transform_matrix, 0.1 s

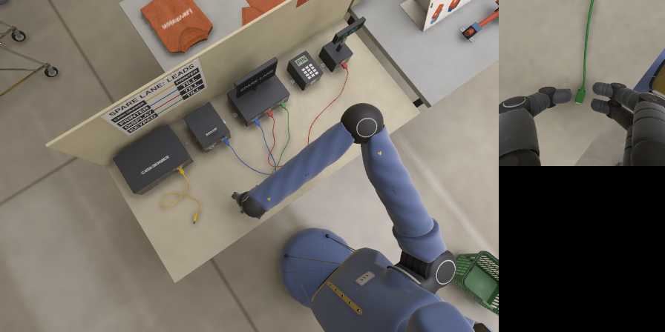R 659 71 42, -1 2 -100, -98 -21 0, 31, tips 0 -27 159, 15 26 160, -15 26 160. Base. Camera 633 99 1339, 12 -12 -99, -69 -72 1
matrix: 0.209 -0.978 -0.008 0.659 -0.978 -0.209 0.023 0.071 -0.025 0.003 -1.000 0.042; gripper: 0.031; thumb: 0.000 -0.027 0.159; index: 0.015 0.026 0.160; middle: -0.015 0.026 0.160
base: 0.000 0.000 0.000

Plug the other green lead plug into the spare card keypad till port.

matrix: 0.209 -0.978 -0.002 0.658 -0.978 -0.209 -0.006 0.075 0.006 0.003 -1.000 0.038; thumb: 0.000 -0.028 0.159; index: 0.015 0.026 0.161
